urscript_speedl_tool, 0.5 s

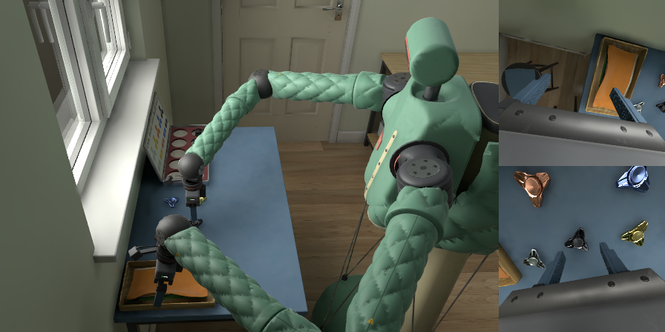R -174 1148 1167, 0 100 0, -7 0 100, 64. L -217 1005 739, -26 97 -1, -5 0 100, 110. Base. Camera 1217, 1 63 78, 100 -2 0

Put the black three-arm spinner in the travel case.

speedl(in_tool([-0.001, -0.022, 0.008, 0.01, 0.00, -0.04]), a=5) # right
rq_move(108) # right
speedl(in_tool([0.000, 0.000, 0.000, 0.00, 0.00, 0.00]), a=5) # left
rq_move(0) # left
set_base([0.000, 0.000, 0.000])
